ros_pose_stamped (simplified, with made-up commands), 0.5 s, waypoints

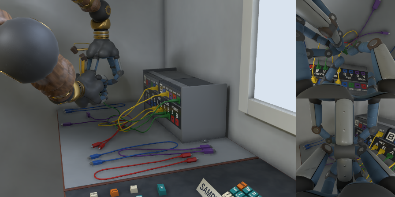R 618 124 974, 54 82 -17, 53 -49 -69, 2, tips 0 -12 178, 10 0 179, 0 9 178, -11 0 179. L 636 153 981, 0 -1 -100, -84 55 -1, 20, tips 0 21 162, 128 0 171, 0 -19 162, -128 0 170. Base. Camera 460 -1056 1209, 27 93 -23, 96 -29 -3
right_pose: {position: {x: 0.6183, y: 0.1239, z: 0.9743}, orientation: {x: -0.761, y: -0.078, z: -0.409, w: 0.498}}
right_gripper: {position: 0.0016}
right_thumb: {thumb_x: 0.0000, thumb_y: -0.0120, thumb_z: 0.1783}
right_index: {index_x: 0.0098, index_y: 0.0000, index_z: 0.1789}
right_middle: {middle_x: 0.0001, middle_y: 0.0092, middle_z: 0.1783}
right_ring: {ring_x: -0.0106, ring_y: 0.0002, ring_z: 0.1788}
left_pose: {position: {x: 0.6355, y: 0.1528, z: 0.9813}, orientation: {x: 0.476, y: -0.880, z: 0.004, w: 0.001}}
left_gripper: {position: 0.0199}
left_thumb: {thumb_x: 0.0000, thumb_y: 0.0206, thumb_z: 0.1625}
left_index: {index_x: 0.1276, index_y: -0.0001, index_z: 0.1708}
left_middle: {middle_x: -0.0005, middle_y: -0.0190, middle_z: 0.1624}
left_ring: {ring_x: -0.1285, ring_y: 0.0000, ring_z: 0.1704}
base: {forward: 0.0000, left: 0.0000, turn_left: 0.000}

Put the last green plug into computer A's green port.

right_pose: {position: {x: 0.6178, y: 0.1237, z: 0.9743}, orientation: {x: -0.761, y: -0.078, z: -0.409, w: 0.498}}
right_gripper: {position: 0.0000}
right_thumb: {thumb_x: 0.0000, thumb_y: -0.0033, thumb_z: 0.1728}
right_index: {index_x: -0.0061, index_y: -0.0001, index_z: 0.1690}
right_middle: {middle_x: 0.0001, middle_y: -0.0042, middle_z: 0.1689}
right_ring: {ring_x: 0.0051, ring_y: 0.0002, ring_z: 0.1699}
left_pose: {position: {x: 0.6553, y: 0.1842, z: 1.0507}, orientation: {x: 0.476, y: -0.880, z: 0.003, w: 0.001}}
left_gripper: {position: 0.0207}
left_thumb: {thumb_x: 0.0000, thumb_y: 0.0203, thumb_z: 0.1624}
left_index: {index_x: 0.1454, index_y: -0.0001, index_z: 0.1582}
left_middle: {middle_x: -0.0005, middle_y: -0.0196, middle_z: 0.1624}
left_ring: {ring_x: -0.1453, ring_y: 0.0000, ring_z: 0.1578}
base: {forward: -0.0002, left: -0.0001, turn_left: 0.000}
